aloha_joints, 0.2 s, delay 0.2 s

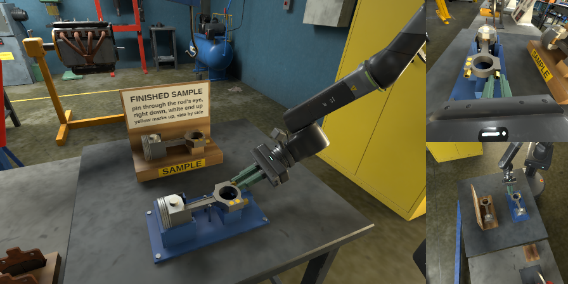R joints 35 50 87 91 51 39, 620 -178 54, 81 38 -45, 50 -85 18, 12. Torso joints 418. Base. Camera 628 290 465, 11 -85 -52, -99 -13 1
[0.607, 0.864, 1.512, 1.585, 0.884, 0.683, 0.11, 0.418, 0.000, 0.000, 0.000]

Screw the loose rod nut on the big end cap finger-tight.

[0.640, 0.993, 1.280, 1.343, 1.266, 1.642, 0.08, 0.418, 0.000, 0.000, 0.000]
